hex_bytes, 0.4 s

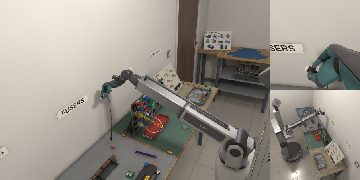R -266 706 1249, -45 76 -46, -71 0 71, 0, tips 17 34 122, 16 61 122, 7 33 72, -8 29 65, -17 31 58. Base. Camera 1964, -3 47 88, 100 6 0

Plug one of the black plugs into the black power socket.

9276E16735DA7F1A7CFFF80B8167F58007F4804800800800800800800800800800800800800
